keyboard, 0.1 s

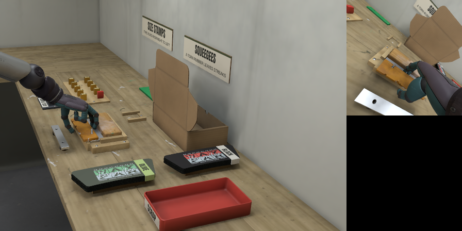R -288 591 1339, 11 99 5, 90 -12 41, 57, tips 15 23 124, 21 94 125, 4 96 126, -10 43 56, -22 42 51. Base. Camera 631, 1 37 93, 100 -4 0

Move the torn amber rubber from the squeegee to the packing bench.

> x26 thumb 0 3 -1 index 0 -3 0
